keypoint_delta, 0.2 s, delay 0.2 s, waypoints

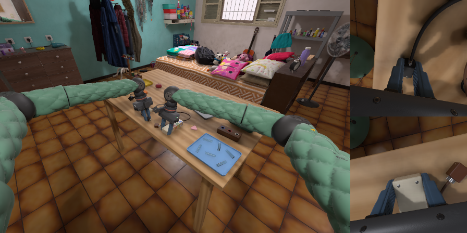R -50 546 628, -18 97 -19, -72 0 70, 44. L -171 548 748, 20 97 -17, 66 0 76, 17. Camera 565, 0 58 81, 100 0 0

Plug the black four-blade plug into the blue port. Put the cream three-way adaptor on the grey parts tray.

R507474511482498502504500495 L494476524489500487511499512
